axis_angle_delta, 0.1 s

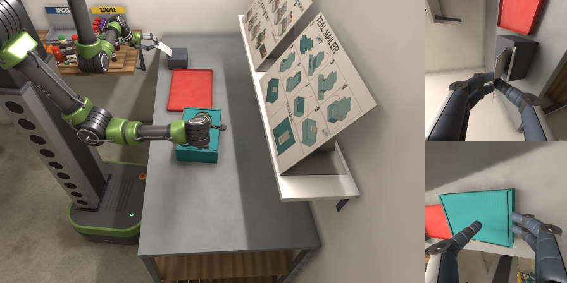R 581 -104 977, 4 34 -94, 1 -94 -34, 50, tips 0 -34 145, 12 33 147, -12 33 147. L 244 569 955, 88 31 -36, -36 -5 -93, 0, tips 0 4 145, 12 -9 146, -12 -8 146. Base. Camera 650 -817 1806, -3 64 -77, 100 8 2

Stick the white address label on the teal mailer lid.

right position: 0.0 0.0 0.0; gripper: 5.0; thumb: 0.0 0.0 0.0; index: 0.0 0.0 0.0; middle: 0.0 0.0 0.0
left position: 3.4 -1.7 2.8; rotation: -0.11 -0.21 -0.97 0.8; thumb: 0.0 -0.9 -0.4; index: 0.0 0.8 -0.3; middle: 0.0 0.8 -0.3
base: 0.0 0.0 0.0
